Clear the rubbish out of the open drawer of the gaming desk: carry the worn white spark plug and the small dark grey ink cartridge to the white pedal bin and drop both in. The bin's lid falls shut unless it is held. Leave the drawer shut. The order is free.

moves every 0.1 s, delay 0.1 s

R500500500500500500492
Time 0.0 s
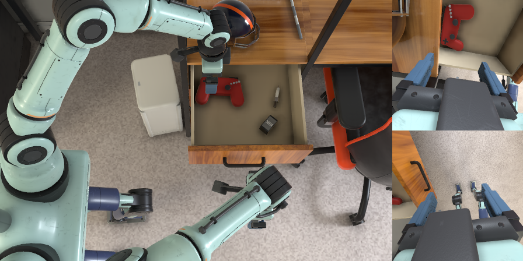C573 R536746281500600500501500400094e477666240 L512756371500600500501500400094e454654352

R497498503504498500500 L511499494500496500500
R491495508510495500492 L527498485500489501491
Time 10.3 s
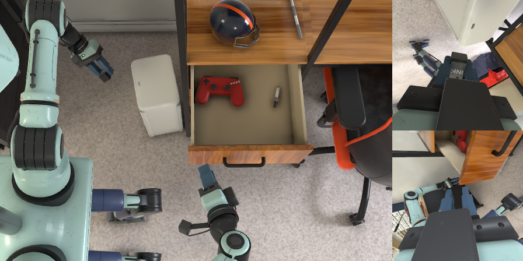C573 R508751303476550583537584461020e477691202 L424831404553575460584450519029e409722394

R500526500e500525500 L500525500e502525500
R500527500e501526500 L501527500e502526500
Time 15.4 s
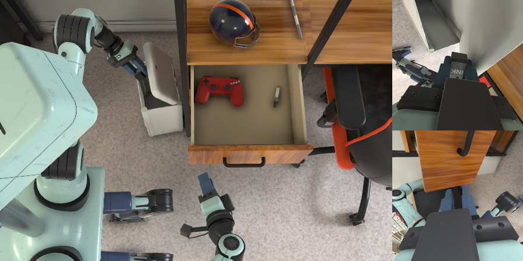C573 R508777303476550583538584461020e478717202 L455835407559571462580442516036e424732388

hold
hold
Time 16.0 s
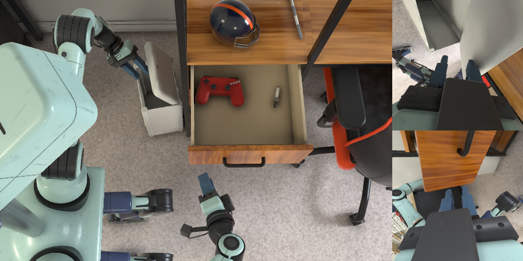C573 R508777303476550583538584461020e478717202 L455835407559571461580442517040e424732388

hold
hold
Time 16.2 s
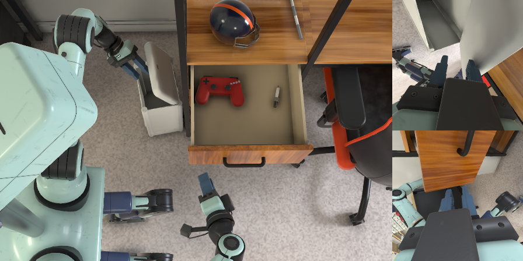C573 R508777303476550583538584461020e478717202 L455835407559571461580442517040e424732388

L489488493
L480476486500500501500
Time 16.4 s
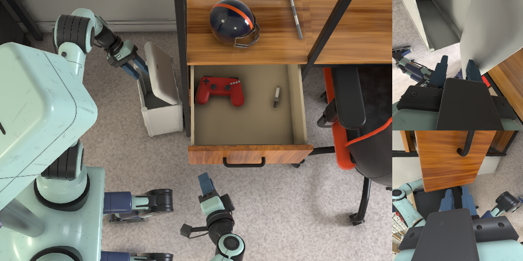C573 R508777303476550583538584461020e478717202 L455835407559571461580442517040e424732388

L479471477501504507500
L488476474502508514500
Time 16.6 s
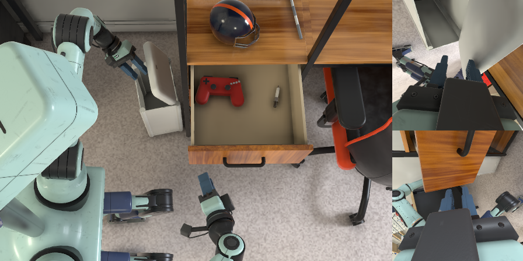C573 R508777303476550583538584461020e478717202 L452832406559571461580443517040e424729387

L497483470502511519500
L499485467503512522503
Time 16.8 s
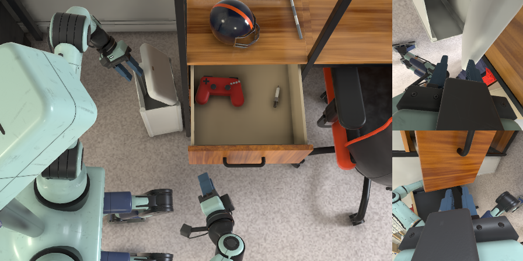C573 R508777303476550583538584461020e478717202 L449827400551576459585449512040e428719381

L498485462503513522500
L497483459504513522500
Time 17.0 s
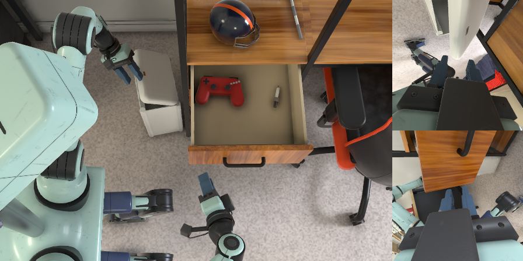C573 R508777303476550583538584461020e478717202 L449825396541581458590457507043e430716379

L496480455504513522503
L495476451504513521507
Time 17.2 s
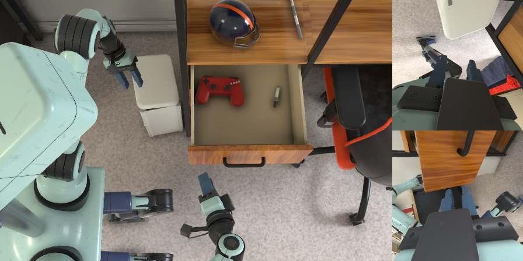C573 R508777303476550583538584461020e478717202 L449823390528586457595469500043e434710373

L496470447504513521500
L498465444504514520504
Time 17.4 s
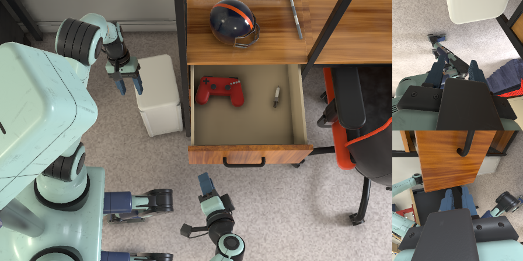C573 R508777303476550583538584461020e478717202 L448818380510590458598484490050e437701361

L502459444503514518500
L505455446503514517504
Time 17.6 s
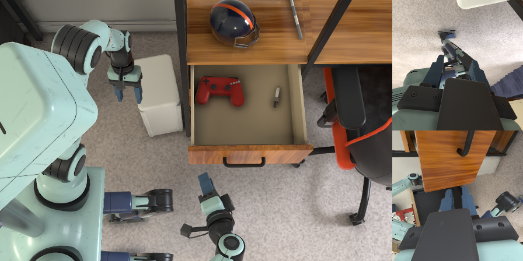C573 R508777303476550583538584461020e478717202 L448814373500591459599493484054e437697357

L509451450502513514500
L514448453502513512503
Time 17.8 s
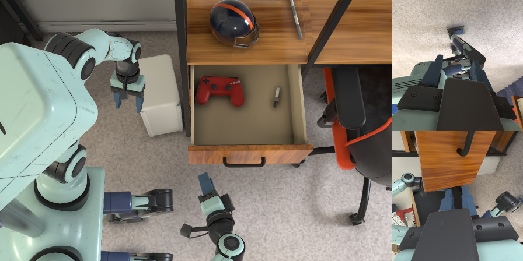C573 R508777303476550583538584461020e478717202 L449806363488591461597503476058e435692348

L519446457501512510500
L525445461500511508503
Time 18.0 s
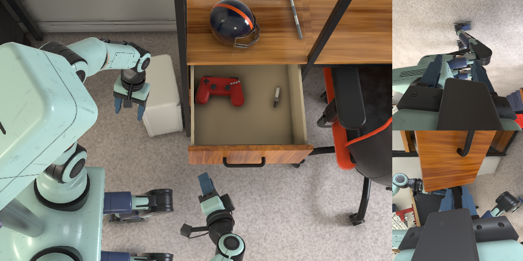C573 R508777303476550583538584461020e478717202 L451796354476591465594512468061e430686337

L531445466500510505500e488491476
L536445471500509503500
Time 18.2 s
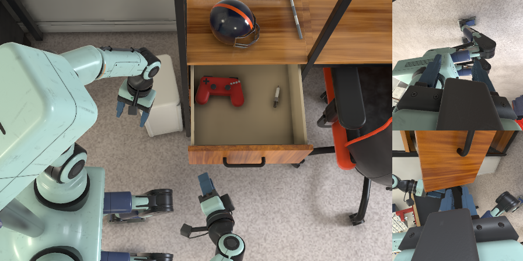C573 R508777303476550583538584461020e478717202 L454789349471590467592516463064e429685334

L543447476500508500500
L549450480500507499500
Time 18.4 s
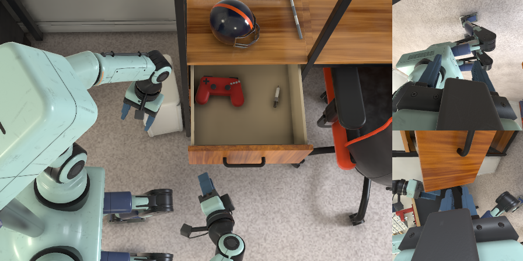C573 R508777303476550583538584461020e478717202 L460780344468589469589518458064e427683331

L556455486501506496500
L562461491502504495500
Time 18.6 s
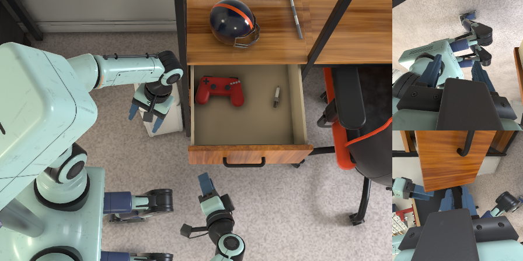C573 R508777303476550583538584461020e478717202 L467771340467590471587518455064e427683330

L567468498503502493500
L571475503504500492500
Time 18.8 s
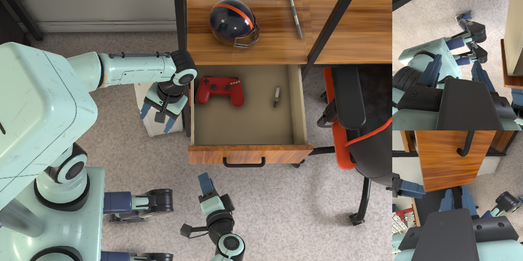C573 R508777303476550583538584461020e478717202 L477764339468591474586517452064e429684333

L574484509506498491500
L575492513507497491500
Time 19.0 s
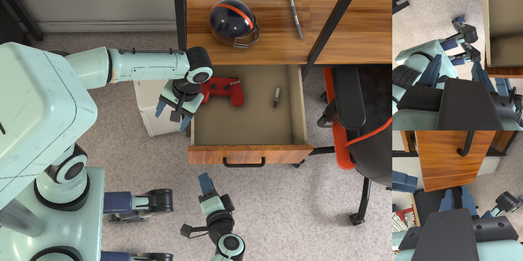C573 R508777303476550583538584461020e478717202 L488759339471593476587514452064e434687337

L575501517509495490500
L574508520510494490500
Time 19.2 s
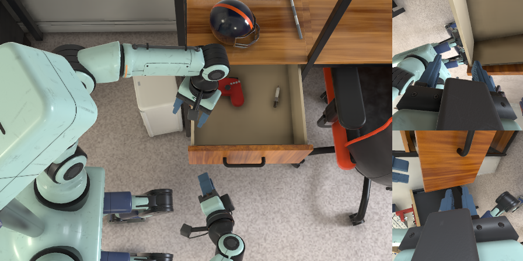C573 R508777303476550583538584461020e478717202 L500757341476595480588512454064e441691343

L573515523511493490500
L572520525512492490500
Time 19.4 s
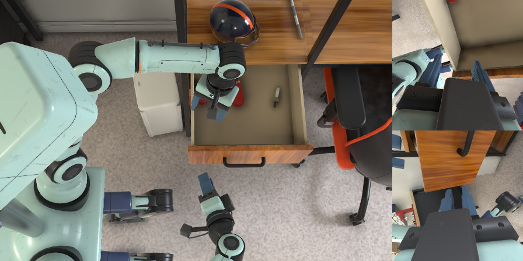C573 R508777303476550583538584461020e478717202 L515758345483598486590510458064e452700348

L570526527513492490500
L567530528514492490500
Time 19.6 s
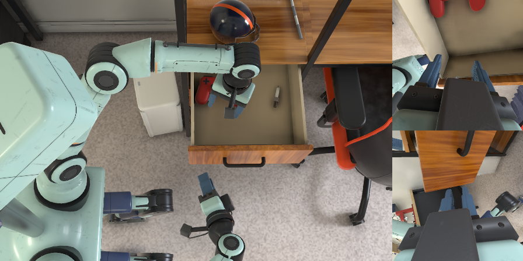C573 R508777303476550583538584461020e478717202 L524760348487599491592508462064e457703349

L564534529515492490500
L562536529515491490500
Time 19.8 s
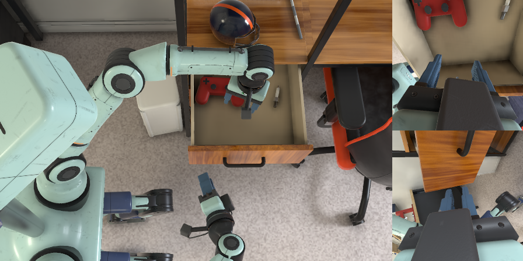C573 R508777303476550583538584461020e478717202 L535765353493600498594506467064e465710349

L555535526514492491500
L546530522512494493500
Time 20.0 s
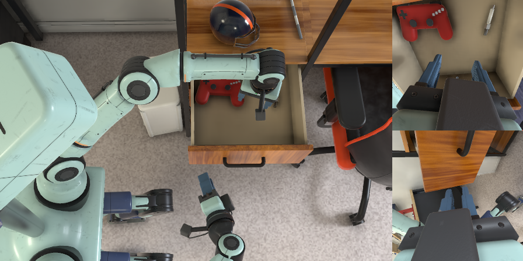C573 R508777303476550583538584461020e478717202 L545770358498600506596503472064e472717347

L529521515508496495500
hold
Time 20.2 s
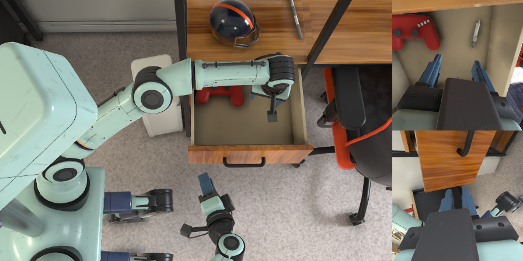C573 R508777303476550583538584461020e478717202 L554775362502599513597501476064e478724344

L505505504
hold
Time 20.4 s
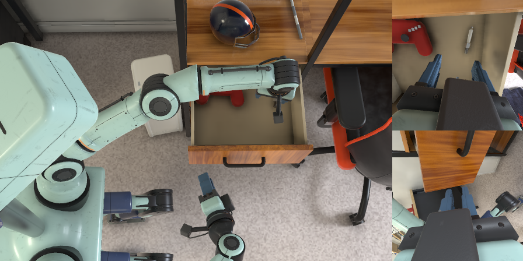C573 R508777303476550583538584461020e478717202 L557778364504598517598500478064e481728343

hold
hold
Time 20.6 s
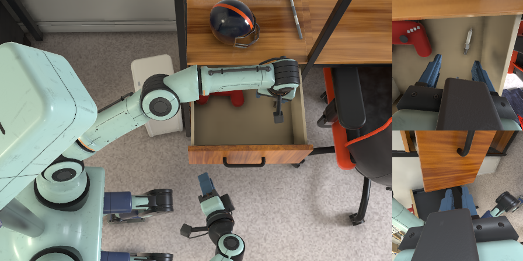C573 R508777303476550583538584461020e478717202 L557778364504598517598500478064e481728343

L503513504
L505526509
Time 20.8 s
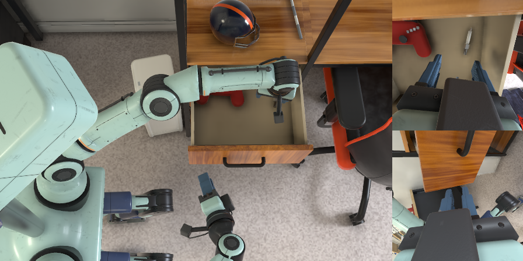C573 R508777303476550583538584461020e478717202 L557778364504598517598500478064e481728343

L507538512
L508538513
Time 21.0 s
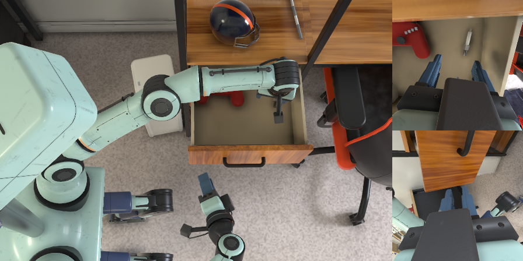C573 R508777303476550583538584461020e478717202 L558783365504598517598500478064e483732344

L507533510
L505527509
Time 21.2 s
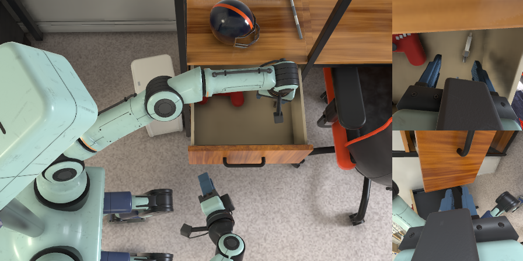C573 R508777303476550583538584461020e478717202 L559788367504598517598500478064e483734344

L504523508
L504519506
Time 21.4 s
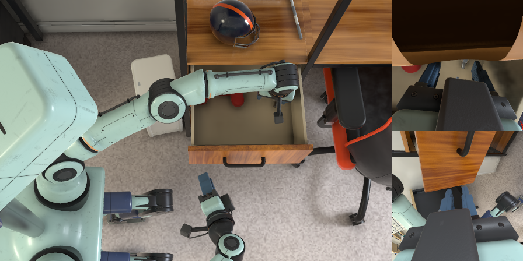C573 R508777303476550583538584461020e478717202 L560793368504598517598500478064e484737344

L503514504
hold
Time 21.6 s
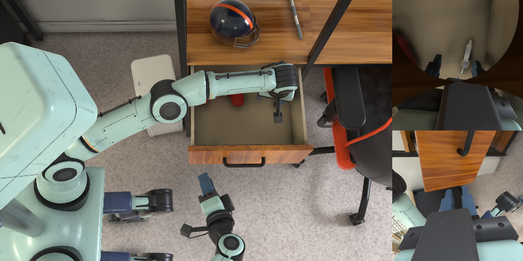C573 R508777303476550583538584461020e478717202 L561797370504598517598500478064e486741344

hold
L500500500500500500460
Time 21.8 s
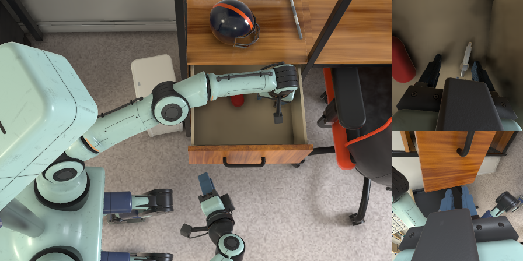C573 R508777303476550583538584461020e478717202 L561798370504598517598500478064e486741344

L500500500500500500460
L500500500500500500460
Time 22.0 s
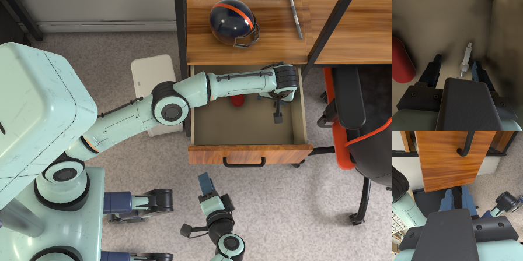C573 R508777303476550583538584461020e478717202 L561798370504598517598500478064e486741344

L500500500500500500465
hold
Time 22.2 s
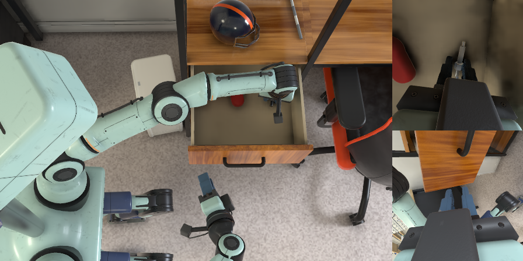C573 R508777303476550583538584461020e478717202 L561798370504598517598500478024e486741344

hold
hold
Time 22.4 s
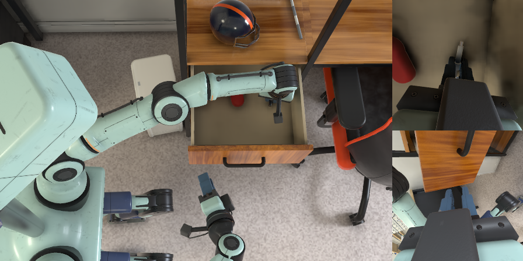C573 R508777303476550583538584461020e478717202 L561798370504598517598500478013e486741344

hold
L500497499
L496480494
L493461488e492475502
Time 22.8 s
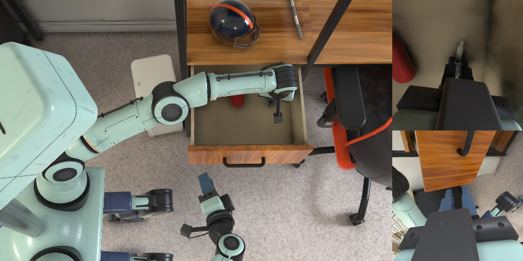C573 R508777303476550583538584461020e478717202 L561798370504598517598500478013e485741344

R500500500500500499500 L489445484
L489444483
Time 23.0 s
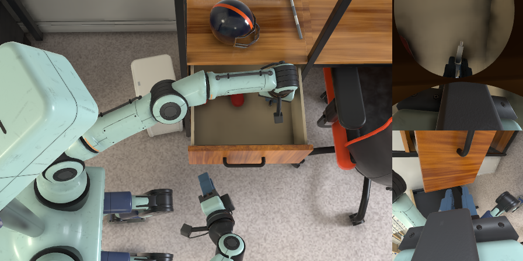C573 R508777303476550583537584461020e478717202 L560793369504598517598500478013e484738344

L491459488
hold
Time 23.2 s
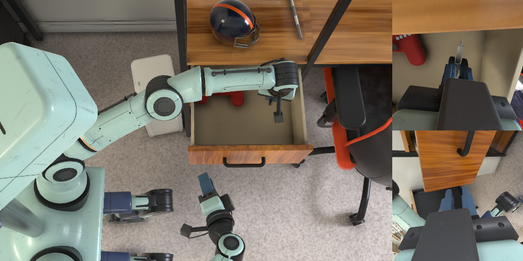C573 R508777303476550583538584461020e478717202 L559784366504598517598499478013e482732344

L498494498500500501500
hold
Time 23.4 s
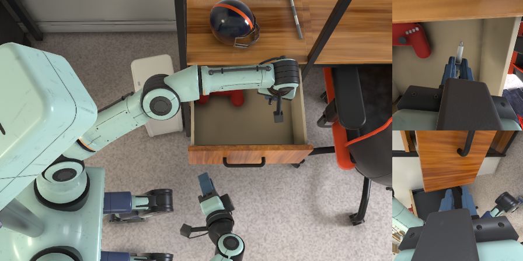C573 R508777303477550583538584461020e478717202 L557778364504598517598500478013e481729343

hold
hold
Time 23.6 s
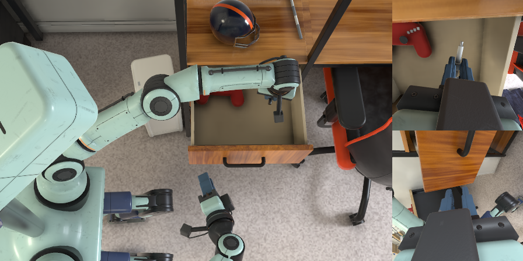C573 R508777303477550583538584461020e478717202 L557778364504598517598500478013e482729343

L484487496499498500500
L467474490497496500500
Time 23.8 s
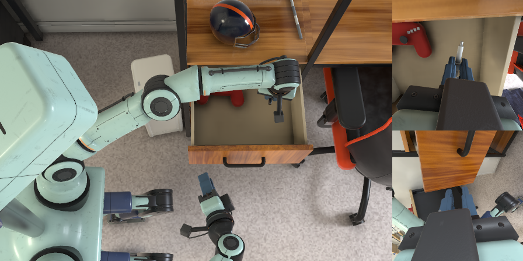C573 R508777303477550583538584461020e477717202 L557778364504598517598500478013e482730343

L450462486496494500500
L443461484495494501500
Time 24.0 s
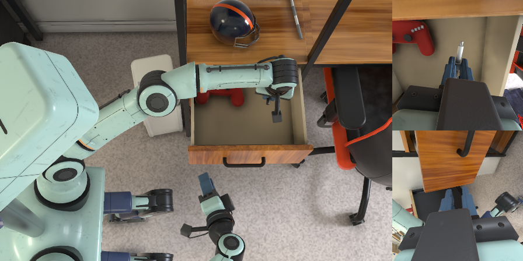C573 R508777303476550583538584461020e478717202 L554775363503599516598500480013e477723345

L440464484495494501500
L438467485494495501500
